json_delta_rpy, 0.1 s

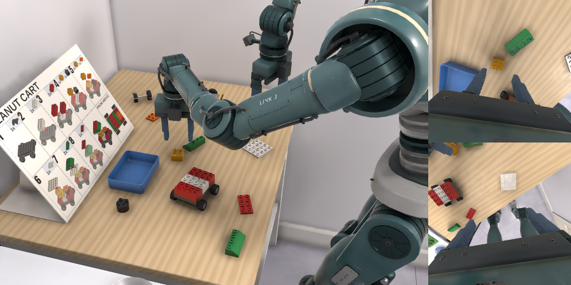R 353 14 214, 0 0 -100, 0 -100 0, 110. L 556 137 81, -1 0 -100, -85 -53 1, 55. Base. Camera -168 925 840, 49 -64 -59, -79 -61 1

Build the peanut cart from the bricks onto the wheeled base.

{"left": {"position": {"x": 0.4, "y": -0.3, "z": -8.4}, "rotation": {"roll": 0.1, "pitch": 0.0, "yaw": 0.2}}}
